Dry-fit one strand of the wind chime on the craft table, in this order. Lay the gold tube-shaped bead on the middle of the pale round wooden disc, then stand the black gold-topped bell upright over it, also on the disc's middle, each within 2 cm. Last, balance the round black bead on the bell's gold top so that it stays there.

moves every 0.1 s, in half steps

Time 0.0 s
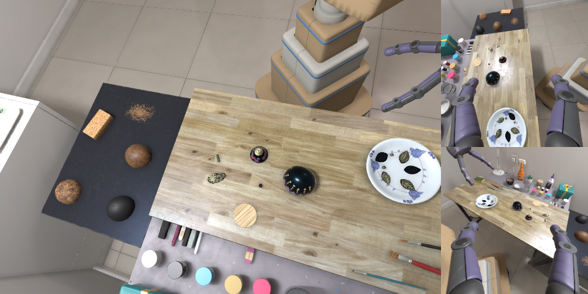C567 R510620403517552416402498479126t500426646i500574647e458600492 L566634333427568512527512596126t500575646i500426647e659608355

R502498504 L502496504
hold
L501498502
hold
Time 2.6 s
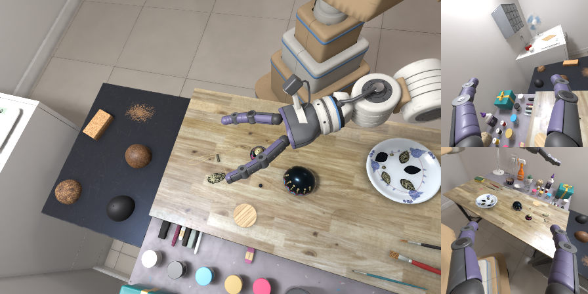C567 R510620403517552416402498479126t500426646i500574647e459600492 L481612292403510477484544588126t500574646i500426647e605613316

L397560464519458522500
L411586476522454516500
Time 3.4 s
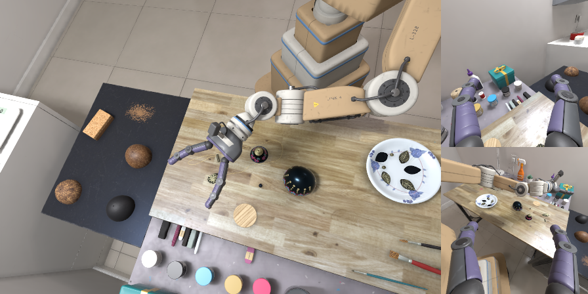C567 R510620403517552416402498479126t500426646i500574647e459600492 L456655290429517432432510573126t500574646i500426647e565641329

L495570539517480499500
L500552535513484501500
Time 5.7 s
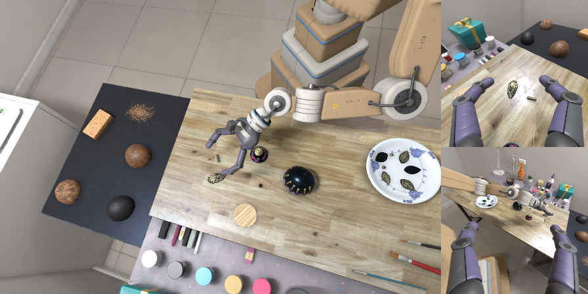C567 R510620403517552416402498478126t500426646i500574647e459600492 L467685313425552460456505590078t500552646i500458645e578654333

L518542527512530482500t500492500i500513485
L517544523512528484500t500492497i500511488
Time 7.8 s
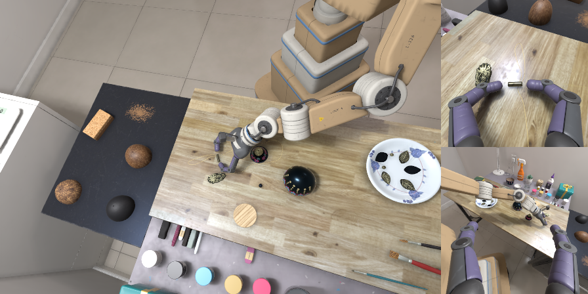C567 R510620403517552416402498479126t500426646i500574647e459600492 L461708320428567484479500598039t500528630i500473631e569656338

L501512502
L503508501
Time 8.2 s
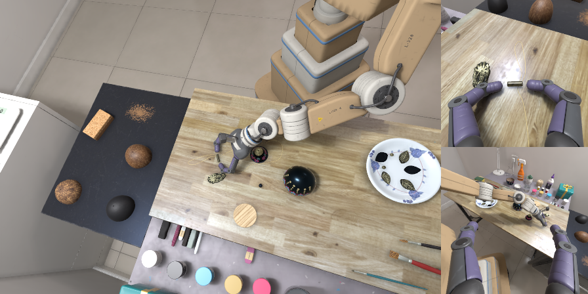C567 R510620404517552416402498478126t500426646i500574647e459600492 L461710320427566484478500598038t500528629i500473630e568656339

hold
L503502503t500496501i500504501
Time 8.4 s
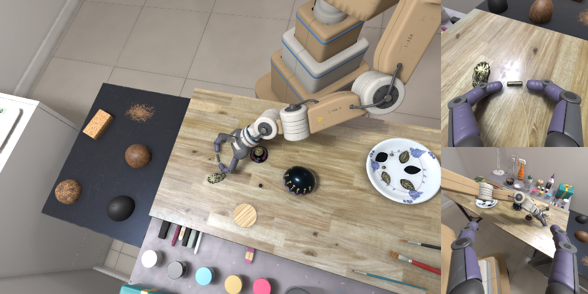C567 R510620404517552416402498478126t500426646i500574647e459600492 L461710320427567484478500598038t500527629i500473630e568656339

L503496503
L503494503
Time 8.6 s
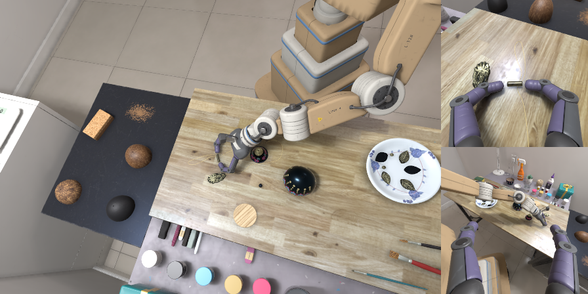C567 R510620403517552416402498479126t500426646i500574647e459600492 L461709320428567484479500598032t500524630i500476630e568656339

Lt500497500i500505500
Li500505500
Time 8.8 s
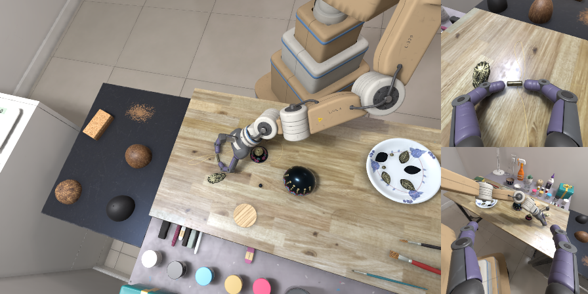C567 R510620403517552416402498478126t500426646i500574647e459600492 L461709320428567484479500598028t500523630i500478630e568656338

Lt500497500i500505500
Lt500497500i500505500
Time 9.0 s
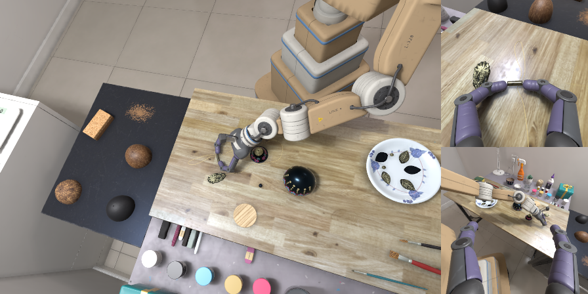C567 R510620403517552416402498478126t500426646i500574647e459600492 L461709320428567484479500598024t500521630i500481631e569656338

Lt500497500i500505500
Lt500501500i500501500
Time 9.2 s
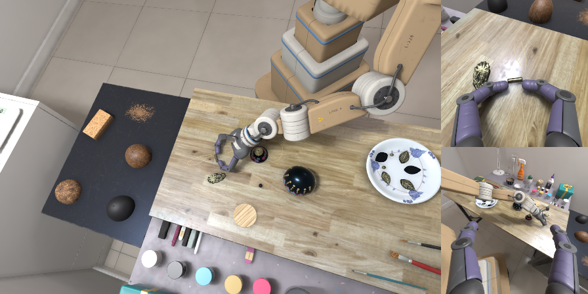C567 R510620403517552416402498478126t500426646i500574647e459600492 L461709320428567484479500598020t500520630i500484631e569656338

Lt500499499i500504498
Lt500497498i500505497
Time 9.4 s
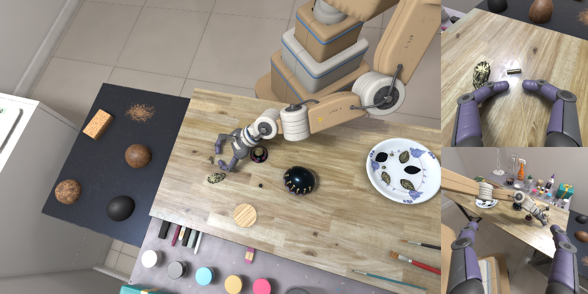C567 R510620403517552416402498478126t500426646i500574647e459600492 L461709320428567484479500598019t500520630i500485630e569656338

Lt500495500i500505500
Lt500496501
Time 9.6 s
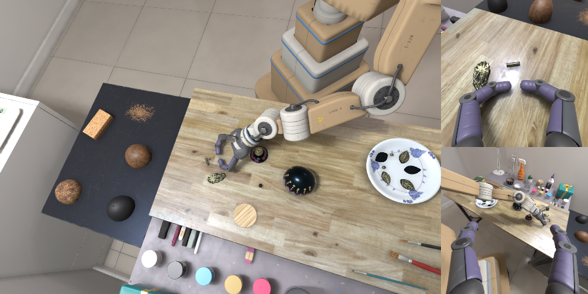C567 R510620403517552416402498478126t500426646i500574647e459600492 L461709320428567484479500598012t500517629i500488629e569656338

Lt500496501i500503502
Lt500496500i500504501
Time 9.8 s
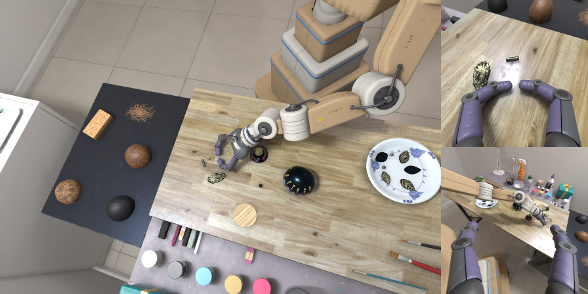C567 R510620403517552416402498478126t500426646i500574647e459600492 L461709320428567484479500598009t500514630i500489630e569656338

Lt500496500i500505500
Lt500496500i500505500
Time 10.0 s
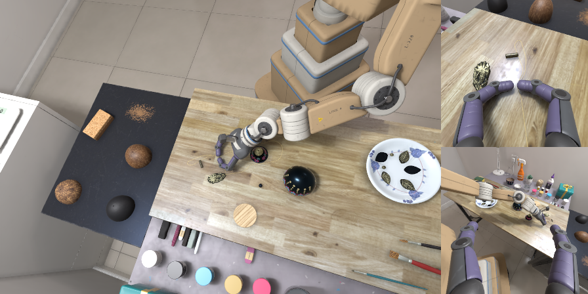C567 R510620403517552416402498478126t500426646i500574647e459600492 L461709320428567484479500598003t500512630i500492631e569656338

L502498504t500496500i500505500
Lt500496500i500503500
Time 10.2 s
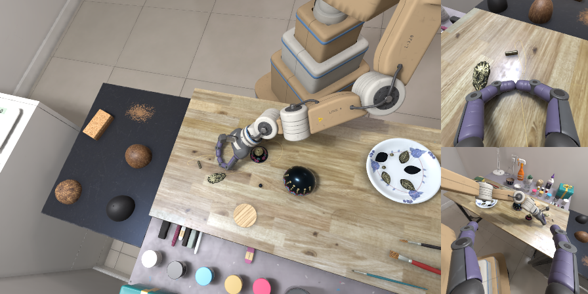C567 R510620403517552416402498478126t500426646i500574647e459600492 L461709320427567484479500598000t500510630i500495631e569656338

Lt500496500
Lt500496500
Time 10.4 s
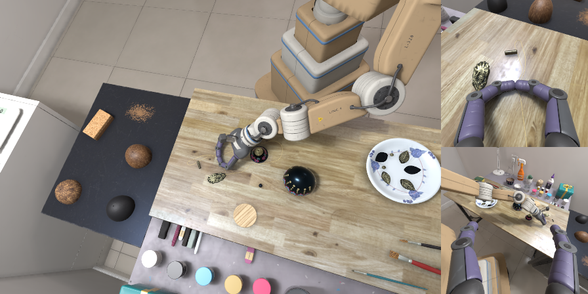C567 R510620403517552416402498478126t500426646i500574647e459600492 L461709320427567484479500598000t500508630i500494631e569656338

Lt500499499i500504498
L501492502t500502499i500502498
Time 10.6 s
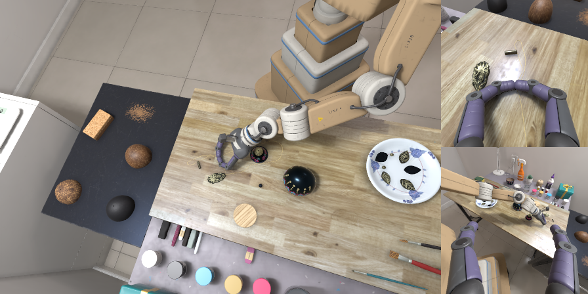C567 R510620403517552416402498478126t500426646i500574647e459600492 L461709320428567484479500598000t500508630i500495631e569656338

L501482502498500501500t500509501i500493499e497492493
L496470502498496505500t500516500i500482500e501494493
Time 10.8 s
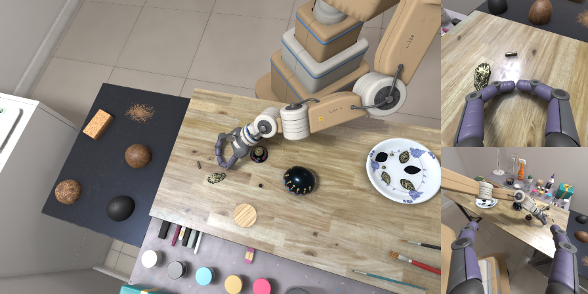C567 R510620403517552416402498478126t500426646i500574647e459600492 L461707320427566483478501598005t500513631i500492630e569656338

L491462500497494512500t500517501i500479500
L484462498496492515500
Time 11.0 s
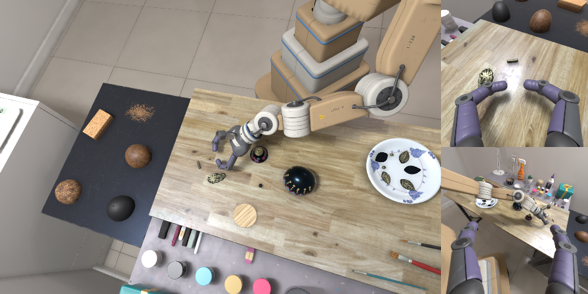C567 R510620403517552416402498478126t500426646i500574647e459600492 L459703320424562481475501597030t500525631i500478631e570656337

L475470493496490515500i500492500
L472484495496492515500
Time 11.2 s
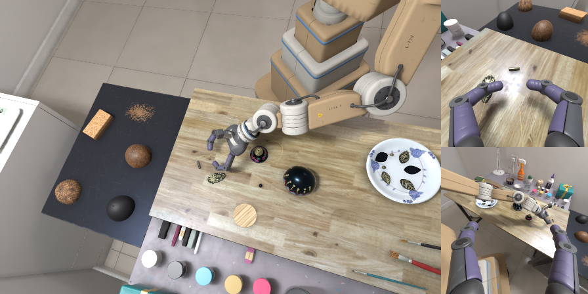C567 R510620403517552416402498478126t500426646i500574647e459600492 L456701319422558477472500596038t500528631i500474631e569657338

L476494495497494512500
L484500498497496508500t500500499
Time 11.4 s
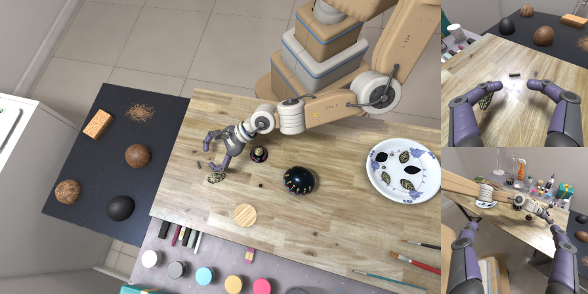C567 R510620403517552416402498478126t500426646i500574647e459600492 L454701318420555475470500595038t500528631i500473631e568657340

L488500499
L494500501499498503500
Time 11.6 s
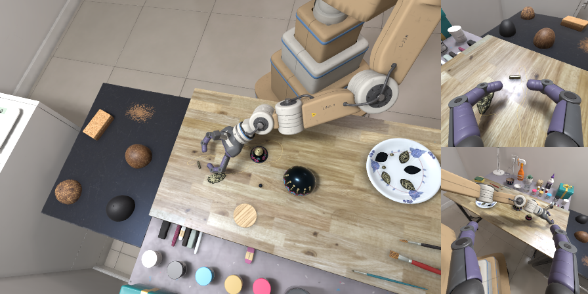C567 R510620403517552416402498478126t500426646i500574647e459600492 L452701318420554474470500595038t500528630i500473631e566658341

L498500501
L500500500
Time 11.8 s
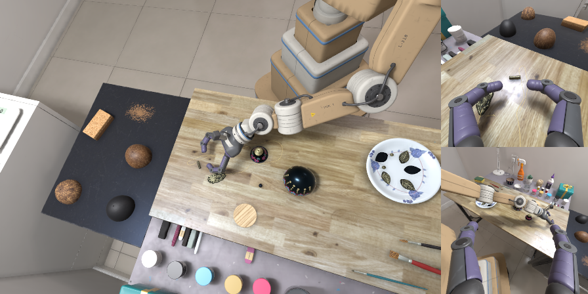C567 R510620403517552416402498478126t500426646i500574647e459600492 L452702318420553474469500595038t500528630i500473631e566658341

L501498502
hold
hold
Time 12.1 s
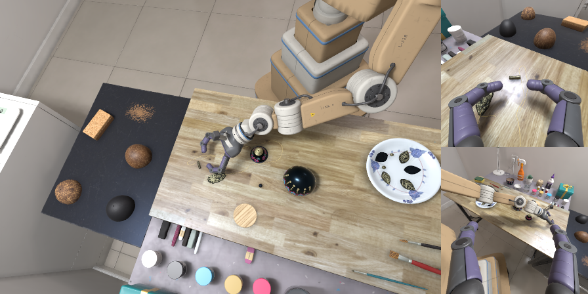C567 R510620403517552416402498478126t500426646i500574647e459600492 L452702318420553474469500595038t500528630i500473631e566658341

L501496502
L496498500
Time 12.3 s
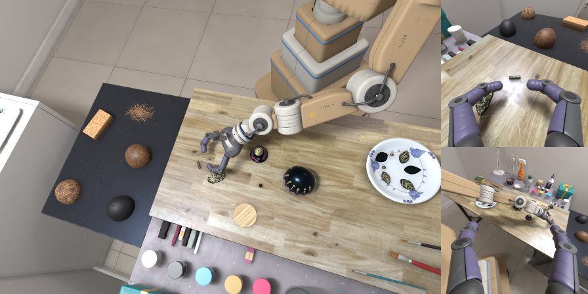C567 R510620403517552416402498478126t500426646i500574647e459600492 L452702318420553474469500595038t500528630i500473631e566658341

L486500497
L478504494
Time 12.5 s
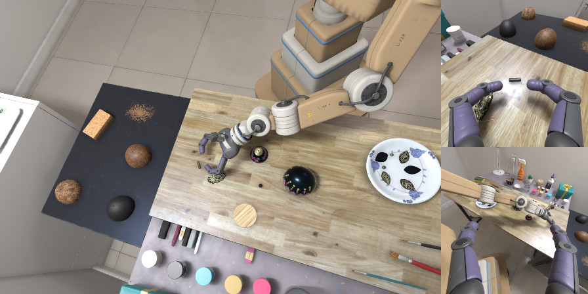C567 R510620403517552416402498479126t500426646i500574647e459600492 L450703317420553474469500595038t500528630i500473631e564657342

L471510493
L473516494500498500500
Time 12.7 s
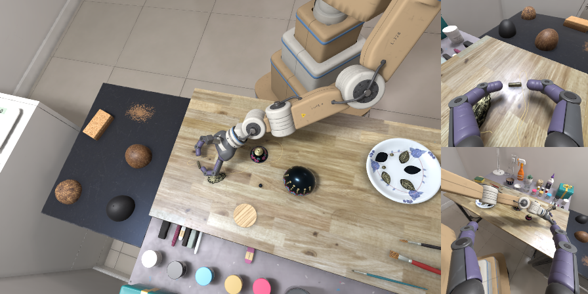C567 R510620403517552416402498479126t500426646i500574647e459600492 L446704316420553474469500595038t500528630i500473631e559656344

L485516496
L493514499
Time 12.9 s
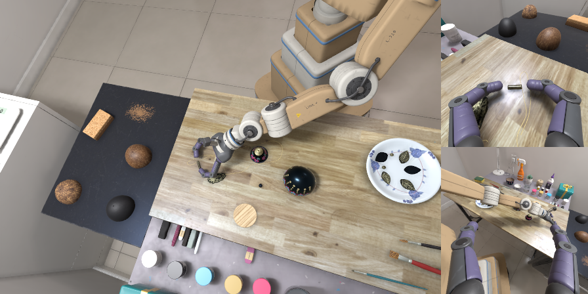C567 R510620403517552416402498479126t500426646i500574647e459600492 L445707315420553473469500595038t500528630i500473631e556655346

L500512500
L502508504
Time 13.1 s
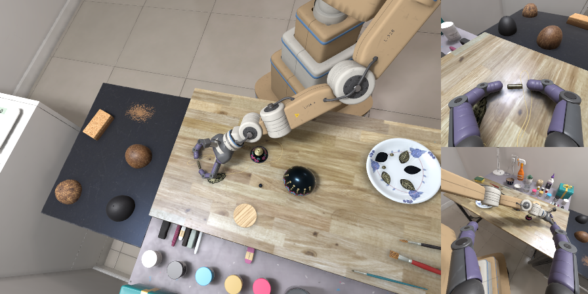C567 R510620403517552416402498478126t500426646i500574647e459600492 L444708315420553473468500595038t500528630i500473631e554655347

L503504503
L503500503
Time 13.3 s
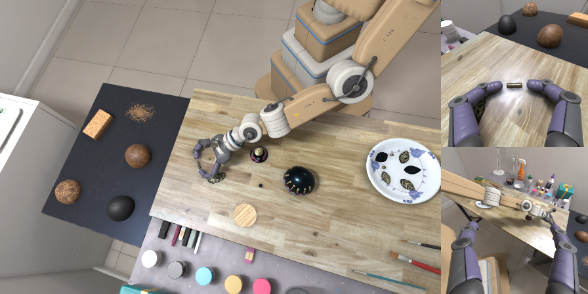C567 R510620403517552416402498478126t500426646i500574647e459600492 L444709315420553473468500595038t500528630i500473631e554655348

hold
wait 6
Lt500494500i500505500
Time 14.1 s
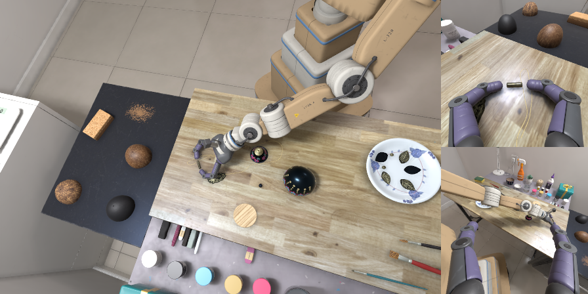C567 R510620403517552416402498478126t500426646i500574647e459600492 L444709315420553473468500595038t500528630i500473631e554655348

hold
Li500505500
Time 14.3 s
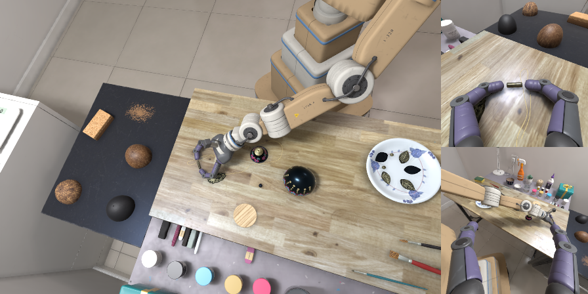C567 R510620403517552416402498478126t500426646i500574647e459600492 L444709315420553473468500595031t500523630i500476631e554655348

Lt500498500i500505500
Lt500498500i500505500
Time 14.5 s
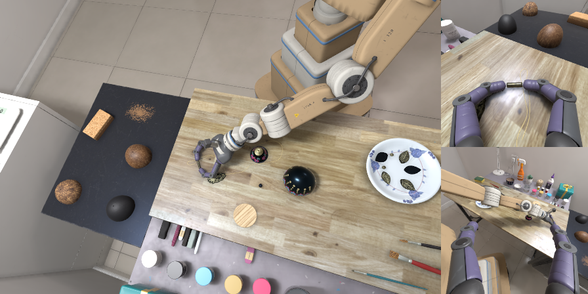C567 R510620403517552416402498478126t500426646i500574647e459600492 L444709315420553473468500595027t500522630i500479631e554655348

Lt500498500i500505500
Lt500497500i500505500
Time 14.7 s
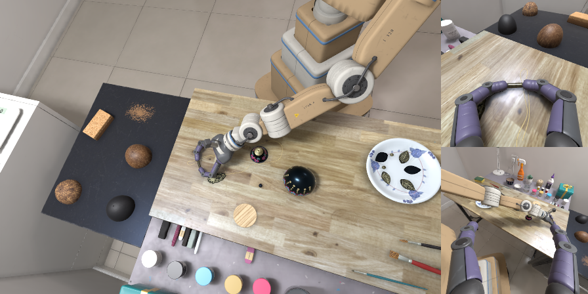C567 R510620403517552416402498478126t500426646i500574647e459600492 L444709315420553473468500595024t500521631i500481631e554655348

L503496501t500499499i500503499
Lt500497498i500506497
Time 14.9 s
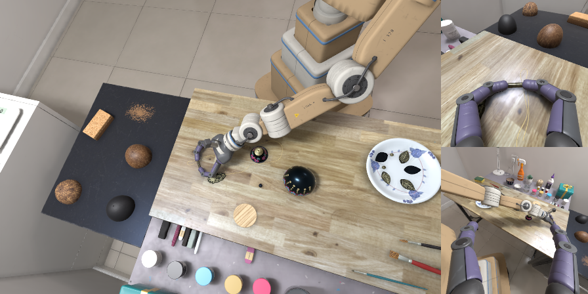C567 R510620403517552416402498478126t500426646i500574647e459600492 L444709315420553473468500595023t500521631i500482631e554655348

Lt500496498i500507497
hold
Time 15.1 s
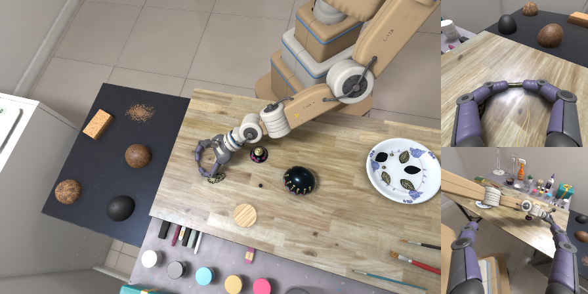C567 R510620403517552416402498478126t500426646i500574647e459600492 L444709315420553473468500595022t500521630i500483630e554655348

hold
L503488503
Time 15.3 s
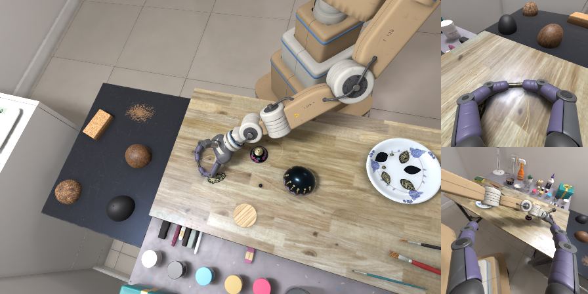C567 R510620403517552416402498478126t500426646i500574647e459600492 L444709315420553473468500595021t500520630i500483630e554655348

L504478500
L508468494
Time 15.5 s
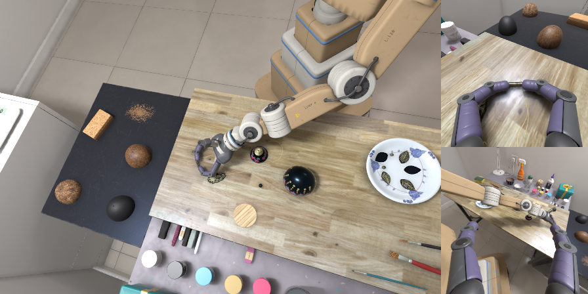C567 R510620403517552416402498478126t500426646i500574647e459600492 L445707315420553473468500595020t500520630i500484630e555655347

L519462488500496500500e518492477
L535460470499490498500e530494469
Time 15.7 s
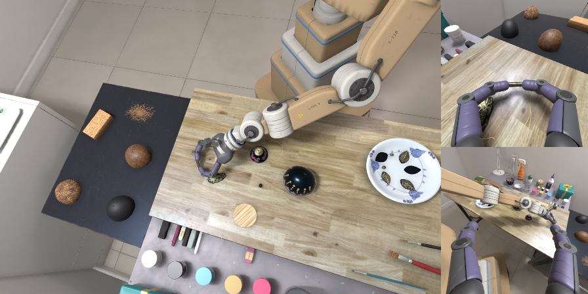C567 R510620403517552416402498478126t500426646i500574647e459600492 L446704313420553472467500594020t500520630i500484630e558655344

L549458452501484497500e538498468
L559468441504478498500e540500472
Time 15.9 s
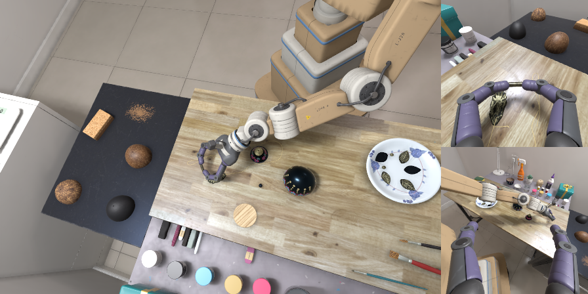C567 R510620403517552416402498478126t500426646i500574647e459600492 L452699308423554468462500592020t500520630i500484630e563655340

R501496502 L566478436503474497500e540498476
L567486434501474497500e535498480
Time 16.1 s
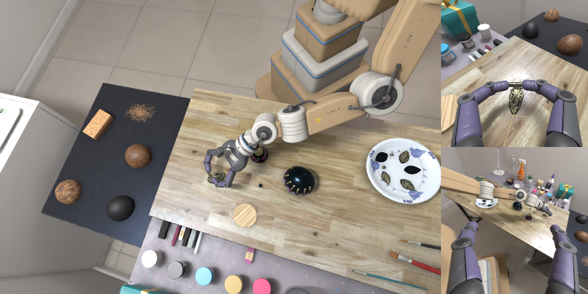C567 R510620403517552416402498478126t500426646i500574647e459600492 L459697300427556461453500588020t500520630i500484630e568655337

L567492434501474497500
L567496434501472497500
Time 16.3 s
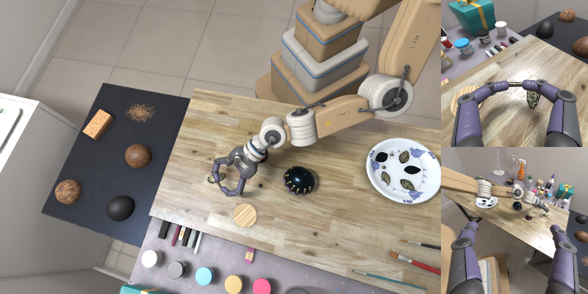C567 R510620403517552416402498478126t500426646i500574647e459600492 L466697293431557454444500583020t500520630i500484630e572655335

L565502434501474497500
L557506445501480497500
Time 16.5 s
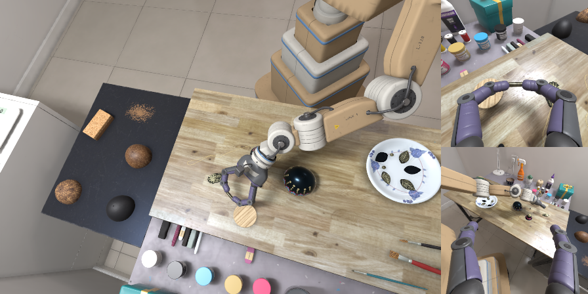C567 R510620403517552416402498478126t500426646i500574647e459600492 L474697285437558448436500577020t500520630i500484630e576655334

L546508456501484497500
L534508468501488497500
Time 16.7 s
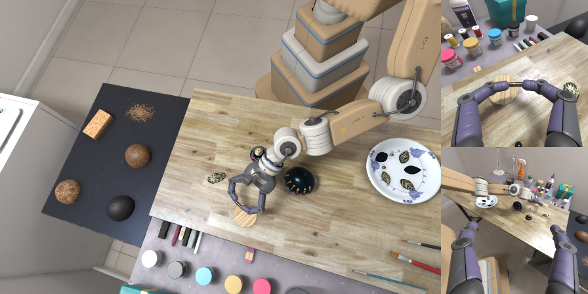C567 R510620403517552416402498478126t500426646i500574647e459600492 L479699279441559445432500573020t500520630i500484630e578655334

L522506480499492498500
L516504486
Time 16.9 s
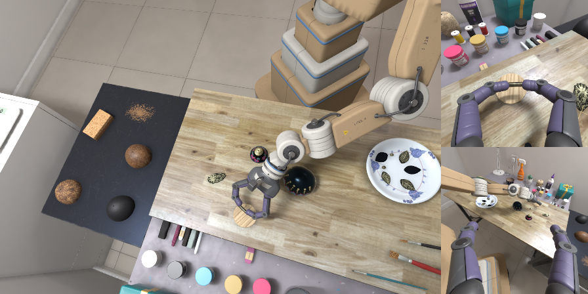C567 R510620403517552416402498478126t500426646i500574647e459600492 L482700276443559443429500571020t500520630i500484630e578655333

L510502493
L507500497
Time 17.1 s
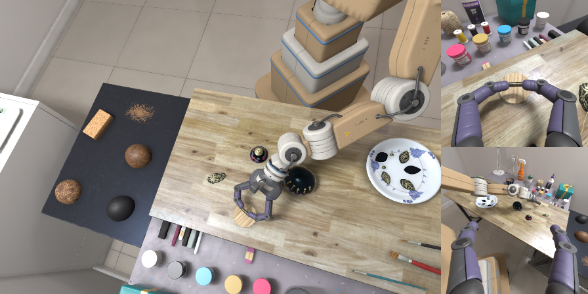C567 R510620403517552416402498478126t500426646i500574647e459600492 L483701275443559443429500570020t500520630i500484630e579655333

L506500499
hold
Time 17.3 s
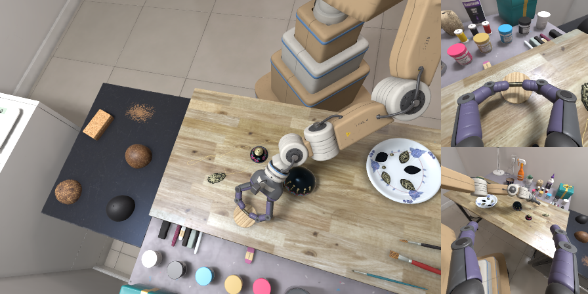C567 R510620403517552416402498478126t500426646i500574647e459600492 L483701275443559442429500570020t500520630i500484630e579655333

hold
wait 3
L499496503
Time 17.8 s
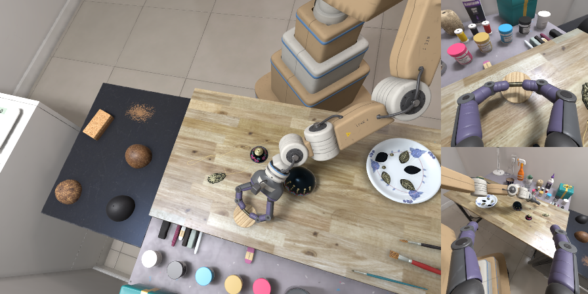C567 R510620403517552416402498478126t500426646i500574647e459600492 L483701275443559442429500570020t500520630i500484630e579655333

hold
hold
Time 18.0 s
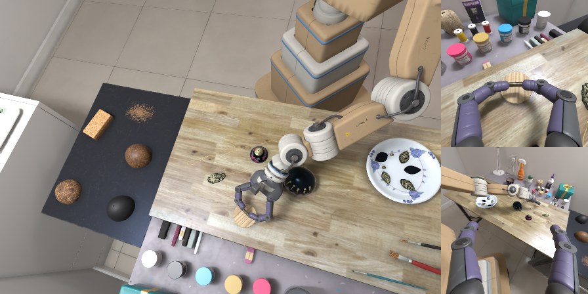C567 R510620403517552416402498478126t500426646i500574647e459600492 L483701275443559442429500570020t500520630i500484630e579655333

hold
L496502500i500504498
